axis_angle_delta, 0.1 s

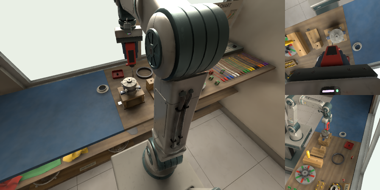R 468 -30 292, -4 0 -100, 23 97 -1, 42. Camera -7 119 576, 59 -26 -76, -41 -91 0

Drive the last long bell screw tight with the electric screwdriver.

position: 0.0 0.0 -0.8; rotation: 0.07 0.82 -0.57 0.4; gripper: 3.2
